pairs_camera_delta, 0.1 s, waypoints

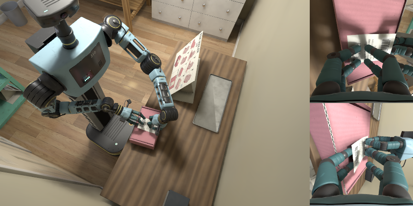R -83 108 1082, 83 45 33, 48 -28 -83, 26, tips 19 -24 130, 19 18 131, -19 18 131, -19 -24 130. L -8 132 1087, -36 34 87, -89 -41 -21, 6, tips 19 14 131, 19 -8 129, -19 -8 129, -19 14 131. Base. Camera 1113, 0 -46 -89

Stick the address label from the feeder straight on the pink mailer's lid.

R: position x=-1 y=+0 z=+0 rotation rx=-0.2 ry=-0.2 rz=-0.2 grip=-9 thumb thumb_x=+0 thumb_y=+3 thumb_z=+0 index index_x=+0 index_y=-5 index_z=-2 middle middle_x=+0 middle_y=-5 middle_z=-2 ring ring_x=+0 ring_y=+8 ring_z=-1 | L: position x=-1 y=+2 z=+7 rotation rx=+0.2 ry=-0.1 rz=+0.0 grip=+20 thumb thumb_x=+0 thumb_y=+0 thumb_z=+0 index index_x=+0 index_y=-21 index_z=+6 middle middle_x=+0 middle_y=-20 middle_z=+6 ring ring_x=+0 ring_y=+0 ring_z=+0 | base forward=+0 left=+0 turn_left=+0.0
